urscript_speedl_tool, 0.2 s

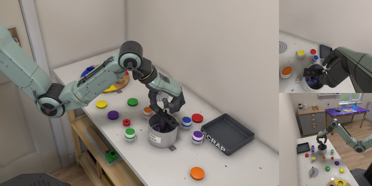R 100 637 737, -1 100 0, 99 1 12, 34, tips 20 30 148, 31 83 150, 8 83 150, -14 48 80. Base. Camera 796, 1 61 79, 100 -2 0

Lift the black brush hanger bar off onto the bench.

speedl(in_tool([-0.003, 0.001, 0.036, 0.00, 0.00, 0.00]), a=5)
rq_move(199)
set_thumb([0.000, 0.029, 0.000])
set_index([0.000, -0.030, 0.000])
set_middle([0.000, -0.029, 0.000])
set_ring([0.000, 0.000, 0.000])
set_base([0.000, 0.000, 0.00])
